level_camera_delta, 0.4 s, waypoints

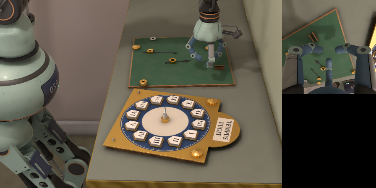R 171 724 1193, -1 100 0, -84 -1 -54, 35, tips 0 -26 133, 22 13 132, -22 13 133. Base. Camera 781, -3 57 82, 100 5 0

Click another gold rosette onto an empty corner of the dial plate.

R529517661500498501501t500500500i500500500m500500500 B500500500
